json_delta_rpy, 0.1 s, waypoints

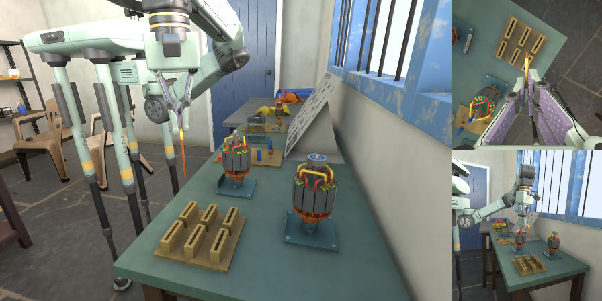R 573 -377 239, -1 -2 -100, -82 -57 2, 3. Base. Camera 822 -716 341, -40 84 -37, 91 41 -5

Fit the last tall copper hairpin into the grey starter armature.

{"arm": {"position": {"x": 3.6, "y": 26.2, "z": 11.3}, "rotation": {"roll": 0.4, "pitch": -0.2, "yaw": 8.8}, "grip": 0.00}, "base": {"forward": -0.1, "left": 0.0, "turn_left": 0.0}}
